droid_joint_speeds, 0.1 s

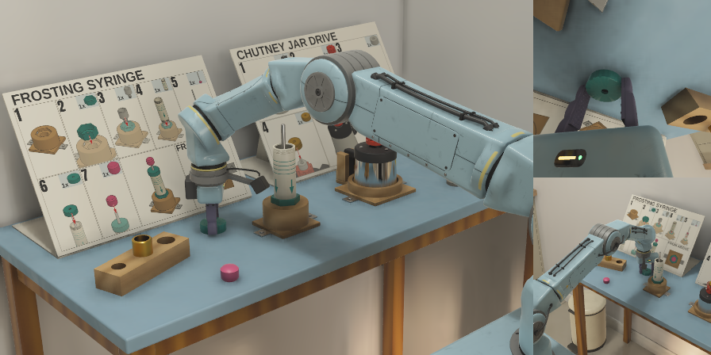R joints -4 71 3 46 -24 74 -65, 759 65 16, 0 0 -100, -78 63 0, 46. Torso joints 561. Base. Camera -460 888 644, 74 -58 -34, -62 -78 -3

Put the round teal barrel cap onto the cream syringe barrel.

[0.00, 0.00, 0.00, 0.00, 0.00, 0.00, 0.00, 0.49, 0.000, 0.000, 0.000, 0.00]
